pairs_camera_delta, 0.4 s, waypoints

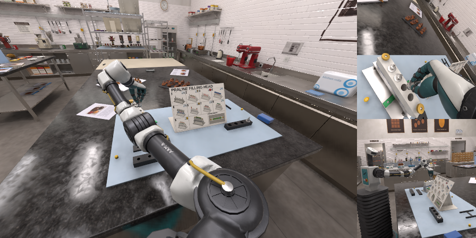R -246 -116 729, -3 81 58, 44 -51 74, 7, tips 14 34 124, 23 54 125, 5 57 126, -10 43 56, -22 42 51. Base. Head -58 34. Camera 563, 3 -81 -58

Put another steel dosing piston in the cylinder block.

position x=-2 y=+15 z=+9 rotation rx=-0.1 ry=+0.0 rz=+0.0 grip=-7 thumb thumb_x=-1 thumb_y=+13 thumb_z=-4 index index_x=-1 index_y=-4 index_z=-1 middle middle_x=+0 middle_y=-11 middle_z=-5 ring ring_x=+0 ring_y=-1 ring_z=+0 little little_x=+1 little_y=-1 little_z=+1 | base forward=+0 left=+0 turn_left=+0.0
